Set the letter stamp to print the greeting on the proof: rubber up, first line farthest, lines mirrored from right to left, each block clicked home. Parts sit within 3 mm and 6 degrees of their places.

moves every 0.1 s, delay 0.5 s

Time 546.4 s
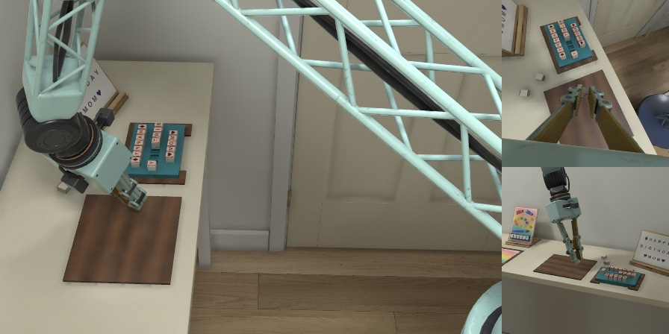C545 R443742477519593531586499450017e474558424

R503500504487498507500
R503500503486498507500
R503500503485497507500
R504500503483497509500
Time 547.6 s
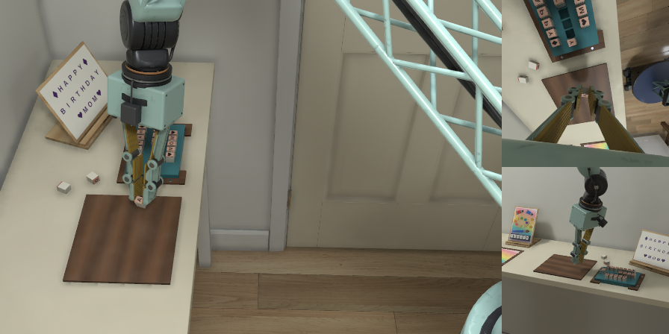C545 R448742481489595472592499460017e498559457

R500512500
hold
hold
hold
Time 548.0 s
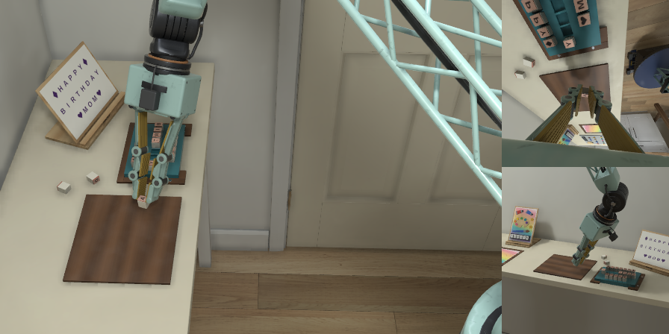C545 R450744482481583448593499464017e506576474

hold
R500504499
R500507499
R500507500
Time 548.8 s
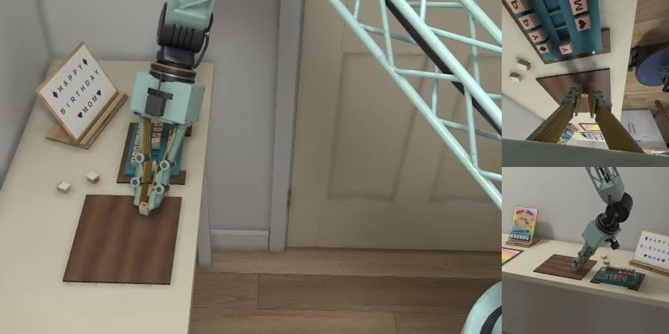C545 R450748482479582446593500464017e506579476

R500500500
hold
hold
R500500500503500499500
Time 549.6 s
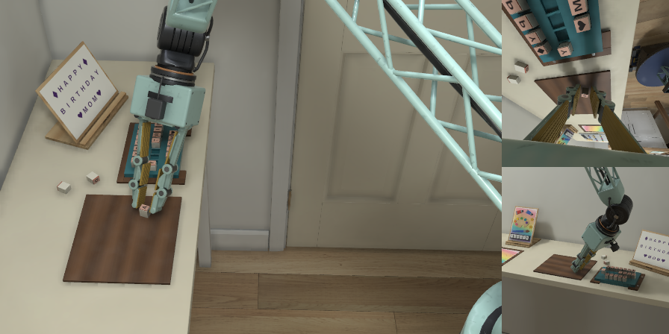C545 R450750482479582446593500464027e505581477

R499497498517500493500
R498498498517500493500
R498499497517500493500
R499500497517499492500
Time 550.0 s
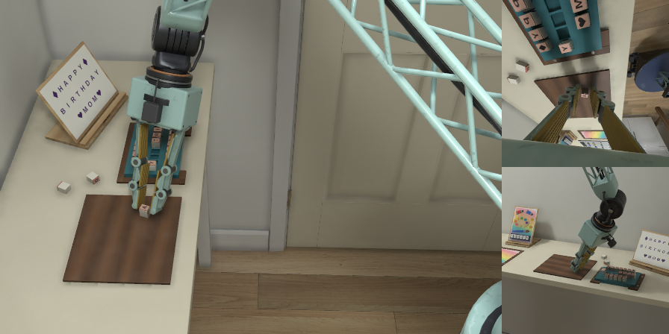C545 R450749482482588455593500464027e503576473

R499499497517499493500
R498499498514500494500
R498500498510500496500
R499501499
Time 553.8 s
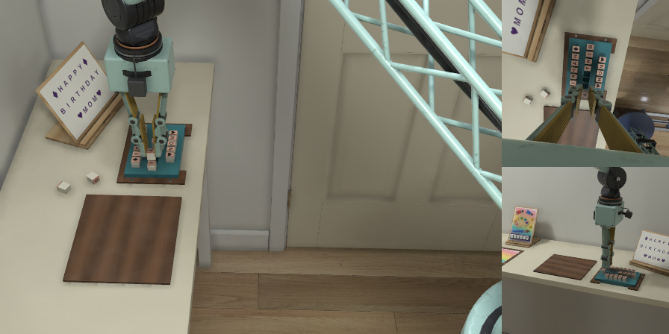C545 R448741515500600498600500498017e498565462

R500502500
hold
hold
R500502500500501500500
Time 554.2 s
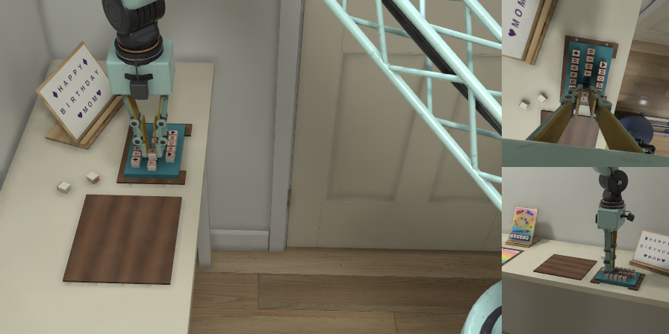C545 R448744515501600500600499499017e497566462

R500504500500502501500
R499504500
R499503500
R500501499
hold
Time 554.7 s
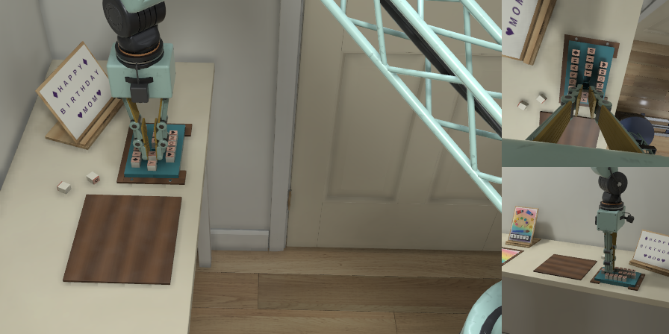C545 R448745515500600500600500499017e497567462

R501501499
R501501501
R501503501
R500505500
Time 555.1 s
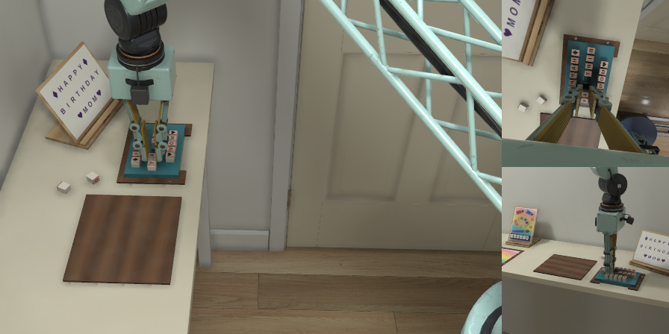C545 R448746515500600500600500497017e497568463

R499508500
R500511500
R500512500
hold
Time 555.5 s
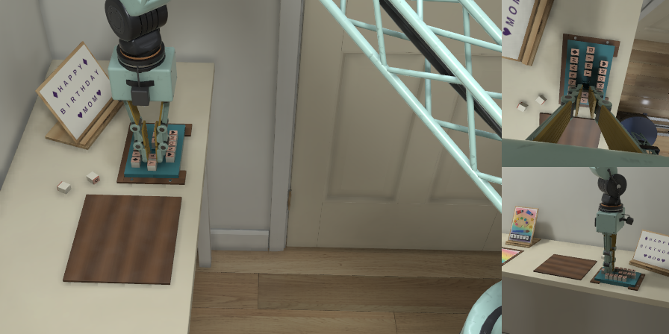C545 R449747515499600500600501497017e497568463

hold
R500508500
R500504500501501500510
R500503500501501499506
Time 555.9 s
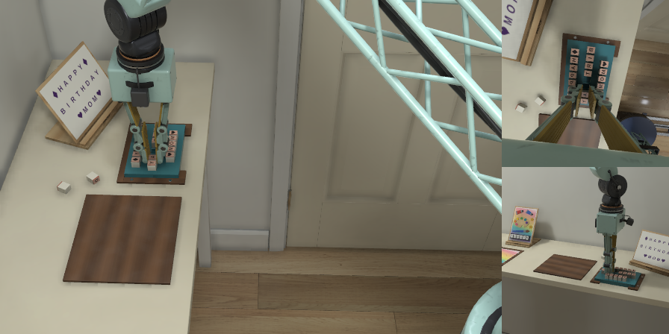C545 R448748515500600500600500498017e497569463

hold
R500503500500500500500
R500501500
R500495500
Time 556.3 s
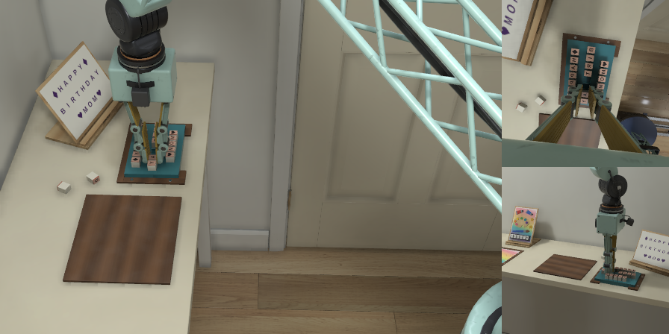C545 R448748515500600500600500498017e497569463

R500489500500501500500
R498485498500507500500
R494487497499513500500
R491493496499517500500
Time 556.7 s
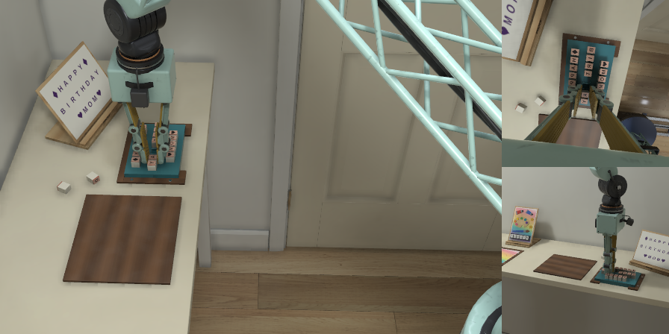C545 R448748515500600500600500498022e496569463

R491498496498518500500
R491501496498519500500
R491500496498519501500
R491500496499519501500
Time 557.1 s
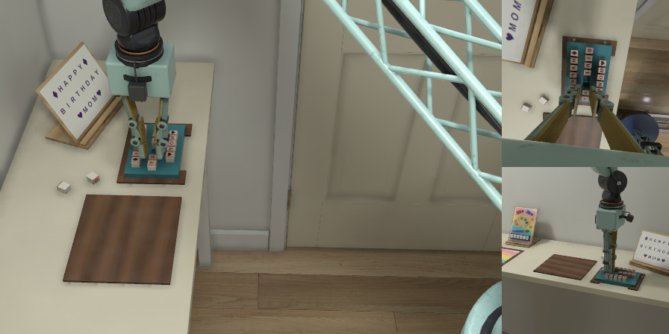C545 R448743515500600500600500491023e497566462

R491500496499519501500
R491500496499519501500
R491500496498519502500
R491500495499519502500
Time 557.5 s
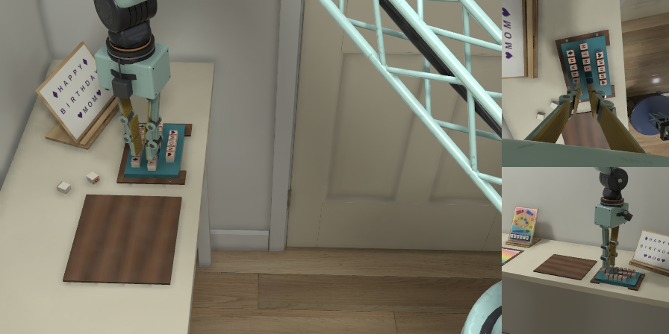C545 R444742513500600497593500464023e496566460

R491500496499519501500
R490500495499519501500
R491500496499519502500
R491500496499519502500
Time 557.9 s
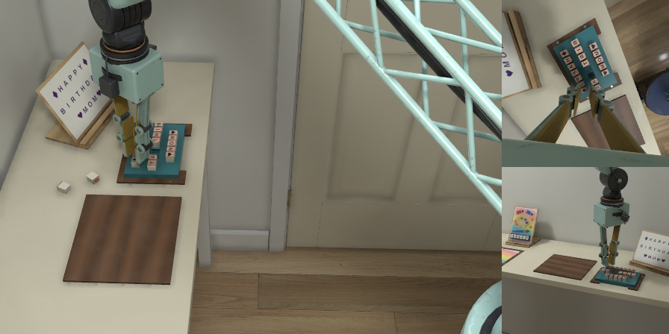C545 R439742511497600496577500436023e495567460

R491500496499519502500
R491500496499519502500
R492500496499519502503
R491500496500519502500
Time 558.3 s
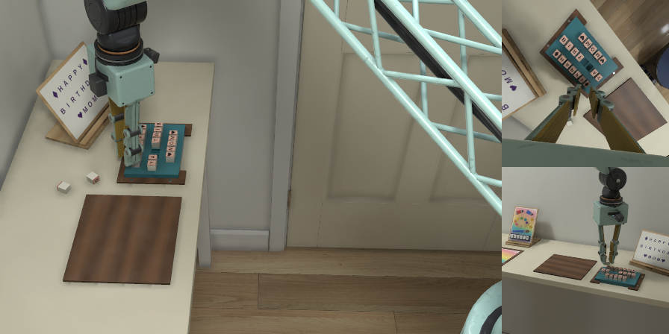C545 R435742509494600496555500417023e493567459

R491500496500519502500
R491500495500519502500
R491500496500519502500
R491501495500519501500
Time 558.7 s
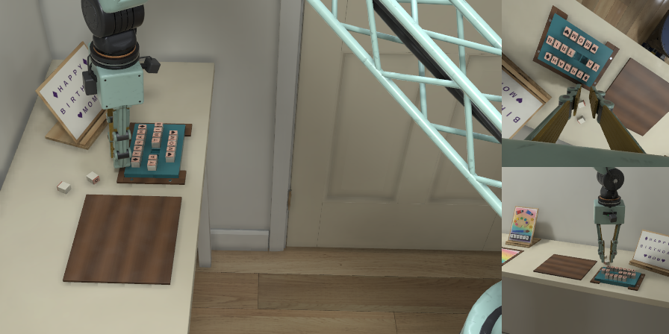C545 R432742507491600497529500404025e493567457

R491501496500519501500
R491500496500519502500
R491500496500519502500
R491500496501519502500
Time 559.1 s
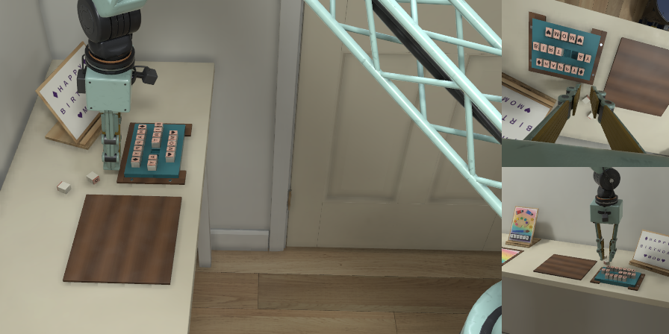C545 R428742506488599500500500400026e491566455

R490500495501519502500
R491500496501519501500
R492500496501518501500
R493502497501514501500
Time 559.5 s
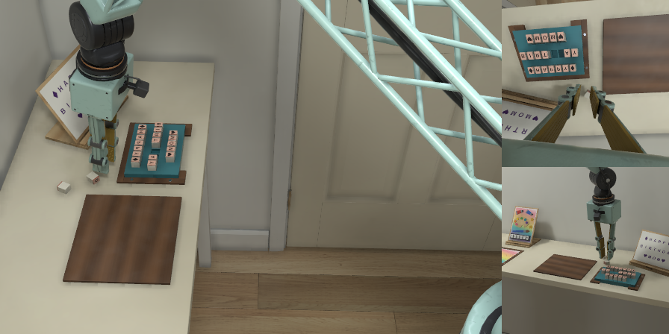C545 R424742504486599504471500404026e489565452

R495502497500509501500
R498504499500505500500
R500505500
hold
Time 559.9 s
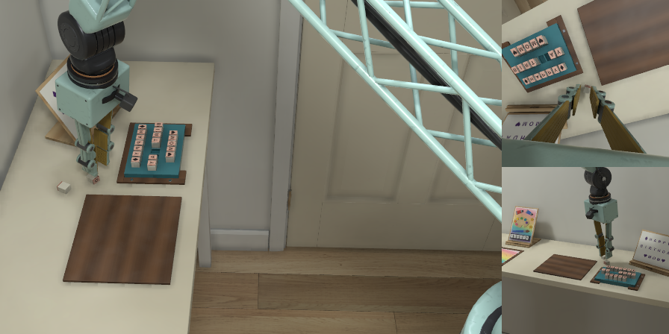C545 R420743502486599509446500416026e486565448

hold
hold
R501511500
R501521500500500501500
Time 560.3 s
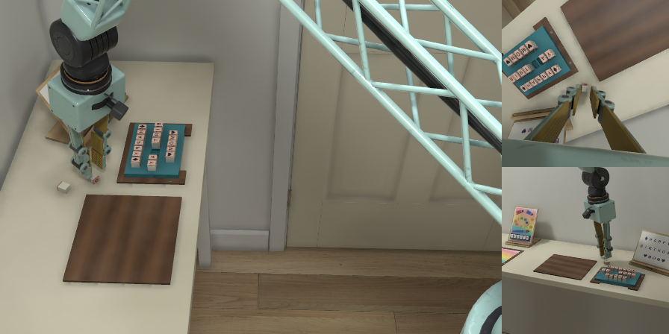C545 R419744501487599511438500421026e484566447

R501521501
R500511501
R500505500
hold
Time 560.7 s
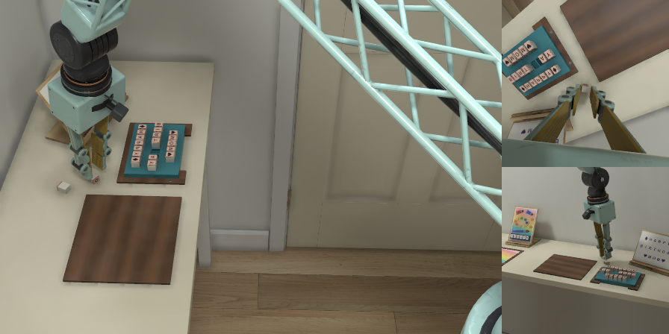C545 R419745501487599511438500421026e484567448

hold
R500500500500500500484
hold
hold
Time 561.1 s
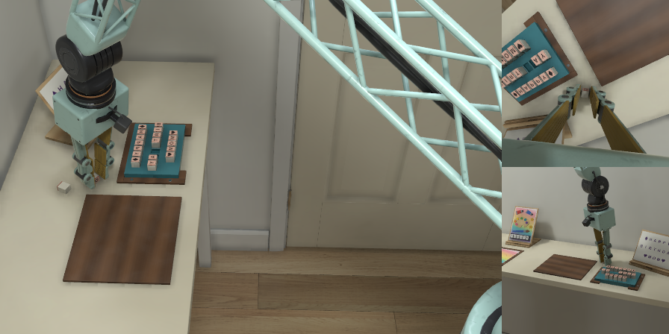C545 R419752502486598511438500421026e482572450

hold
hold
hold
R500499500
R500493500
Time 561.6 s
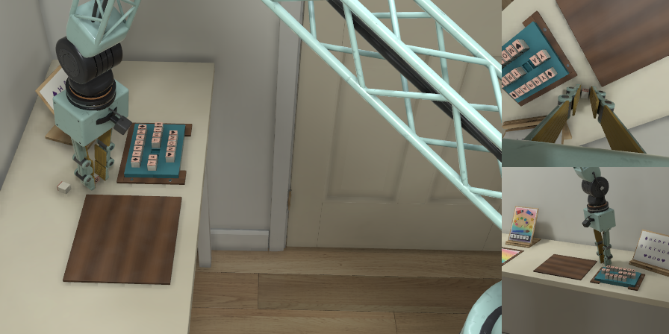C545 R419752502486598511438500421023e482572450

R500486499
R502478497498501498500
R505475493496502495500
R508482488493504491500
R511494482490506487500
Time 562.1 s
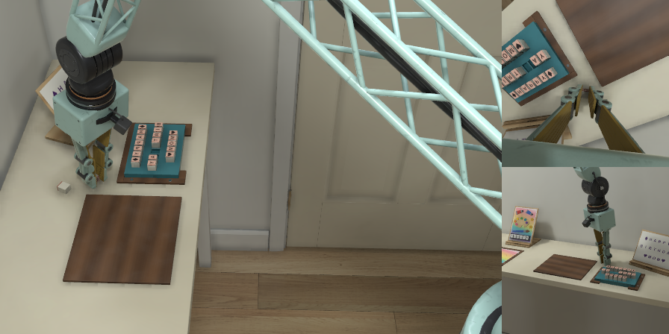C545 R419752502486598511438500421017e483571449

R512503480488507485500
R512502479487507486500
R512500479486507487500
R513501479486507487500
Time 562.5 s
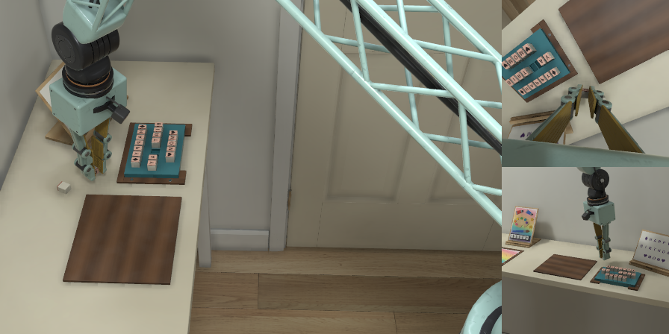C545 R420744500488599509437499422017e484566447

R513502479486507487500
R513502479485507487500
R513502479485507488500
R513502479484508489500
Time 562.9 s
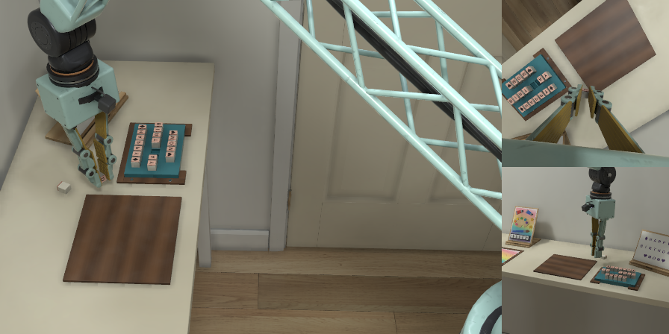C545 R425742491509599492429500430017e480573448

R513501479484507489500
R513501480483507489500
R513501479483508489500
R513501479483508490500
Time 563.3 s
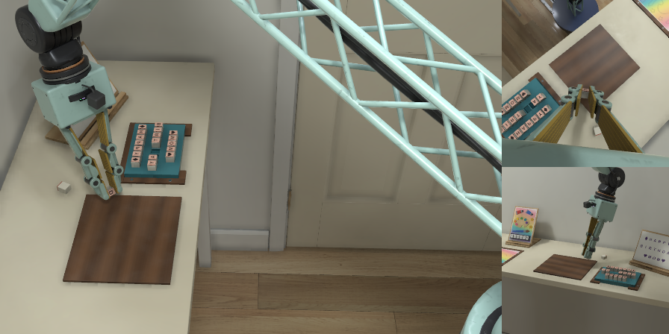C545 R431742482524593471422501437017e477585452

R513501479483507490500
R513501479482507491500
R513501479482507491500
R513502479482508491500
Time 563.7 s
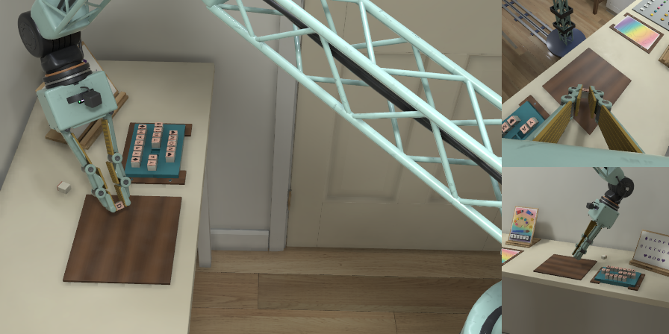C545 R435742475532582453417500444017e476596457

R511507480483507492500
R510511484485506494500
R506514490490504496500
R503514496
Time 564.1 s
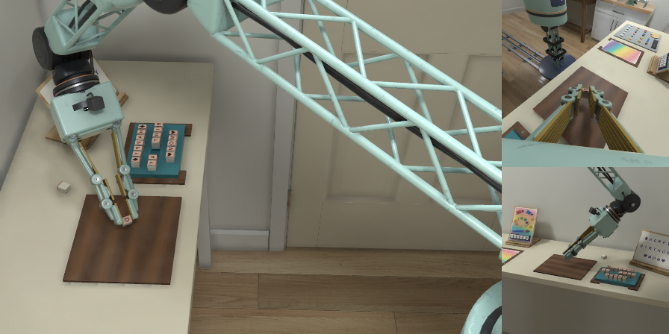C545 R441742466536565433412500453017e477611462

R500510499
hold
hold
hold
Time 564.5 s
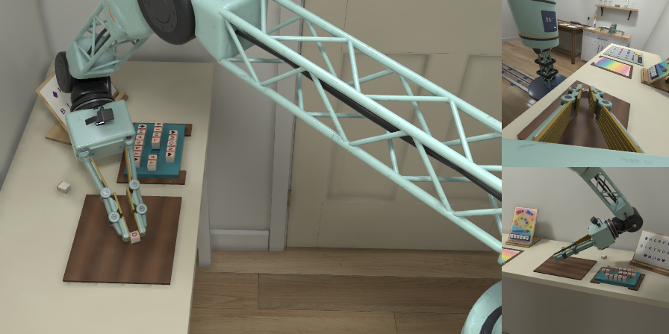C545 R445744458535545418408500461017e478627468

R500504500
R500507499
R500506499
R501503500500500501510
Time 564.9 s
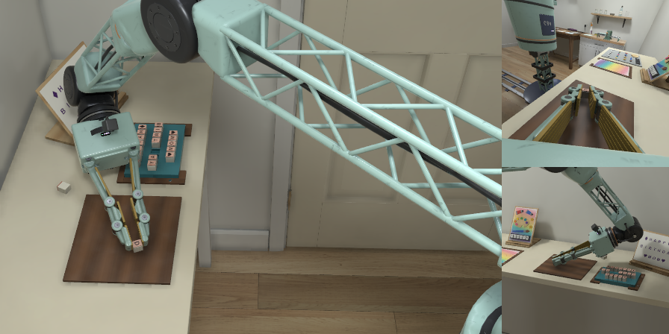C545 R446748457534540415407500463017e479634469

hold
hold
hold
R499500500501500500500
